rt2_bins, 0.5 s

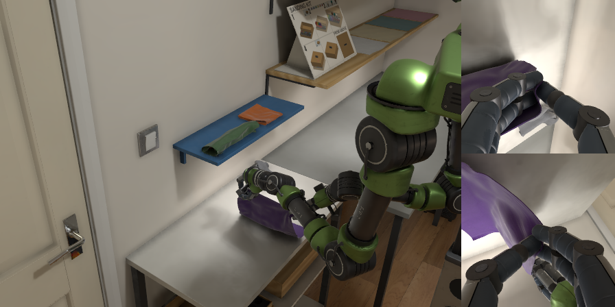R 428 -16 157, 64 41 -64, -24 91 34, 0, tips 0 -5 146, 12 3 148, -12 4 148. L 637 6 161, 57 -21 -80, 81 -4 59, 0, tips 0 5 146, 12 -4 147, -12 -6 148. Camera -189 1071 1093, 55 -67 -50, -76 -64 1

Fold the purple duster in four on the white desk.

0 117 170 94 138 127 132 255 128 128 128 128 128 128 128 128 128 117 171 94 113 149 137 255 128 128 128 128 128 128 128 128 128
